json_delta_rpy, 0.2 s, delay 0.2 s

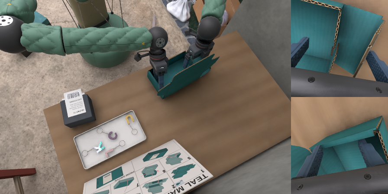R 882 -97 59, 45 -21 -87, -81 31 -50, 67. L 901 115 51, 11 -9 -99, 10 99 -8, 110. Base. Camera 1122 -373 849, -25 21 -94, 59 81 2

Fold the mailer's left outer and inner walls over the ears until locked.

{"right": {"position": {"x": -0.2, "y": -1.0, "z": 0.1}, "grip": 0.60}, "left": {"position": {"x": 2.0, "y": 13.9, "z": 6.0}, "rotation": {"roll": -8.1, "pitch": 1.0, "yaw": -1.1}}}
